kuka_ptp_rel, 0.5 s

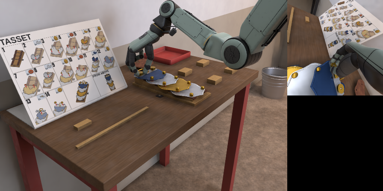R joints 3 22 89 31 -90 -54, 648 90 866, -1 0 -100, 55 84 0, 14, tips 19 40 148, 31 72 150, 8 73 149, -13 50 69. Torso joints 660. Base. Camera -190 783 1277, 69 -58 -43, -65 -76 -1

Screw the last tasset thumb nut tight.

PTP_REL {A1 -2.57, A2 -5.03, A3 7.55, A4 -9.59, A5 7.19, A6 19.74}
GRIP(0.4)
SET_thumb({thumb_x 1.1, thumb_y 0.5, thumb_z 0.6})
SET_middle({middle_x -0.3, middle_y -1.3, middle_z -0.6})
SET_ring({ring_x 0.0, ring_y 1.5, ring_z -0.8})
